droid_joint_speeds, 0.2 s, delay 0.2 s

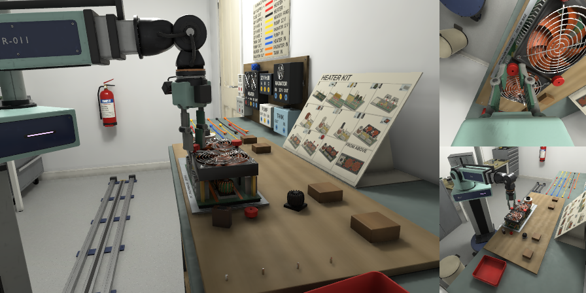R joints -45 92 16 16 0 -92 -125, 397 349 128, 0 0 -100, 17 99 0, 22. Torso joints 699. Base. Camera 829 -141 276, -58 78 -24, 81 59 -3

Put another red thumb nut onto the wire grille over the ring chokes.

[0.00, 0.00, -0.002, -0.002, 0.00, 0.01, 2.23, 0.82, 0.000, 0.000, 0.000, 0.00]
